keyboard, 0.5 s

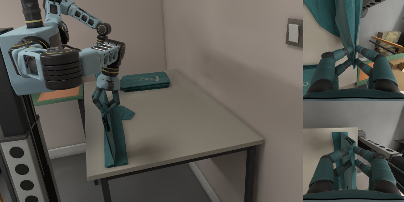R -210 402 942, -29 96 -6, -93 -29 -22, 1, tips 19 -11 128, 19 6 127, -19 8 128, -19 -8 128. L -336 401 1523, -29 96 -6, -93 -30 -22, 0, tips 19 11 128, 19 -6 127, -19 -8 128, -19 9 128. Base. Camera 643, -3 38 92, 100 9 0

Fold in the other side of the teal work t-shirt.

R> d6 f4 w1 x1 L> d6 f4 w1 x1
